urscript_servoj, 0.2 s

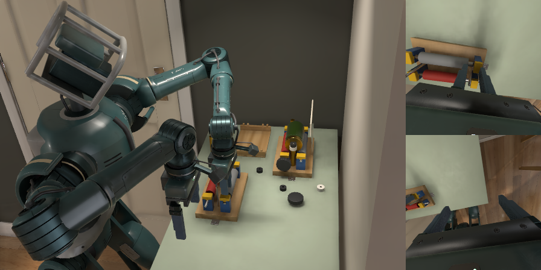R joints 133 51 -108 117 -60 93 -118, 363 -201 270, 0 -1 -100, 0 -100 1, 110. L joints 104 35 -107 117 97 -78 75, 379 107 103, -1 0 -100, -7 -100 0, 27. Torso joints 380. Base. Camera 635 -919 957, -25 81 -53, 97 23 -9
servoj([2.3149, 0.8832, -1.8874, 2.0370, -1.0443, 1.6241, -2.0509]) # right
rq_move(0) # right
servoj([1.8181, 0.6128, -1.8638, 2.0445, 1.6913, -1.3533, 1.3140]) # left
rq_move(193) # left
set_torso([0.380])
set_base([0.000, 0.000, 0.0000])

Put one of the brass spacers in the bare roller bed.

servoj([1.8357, 0.7326, -1.8392, 2.0246, 1.7325, -1.4165, 0.9584]) # left
rq_move(182) # left
set_base([0.000, 0.000, 0.0004])
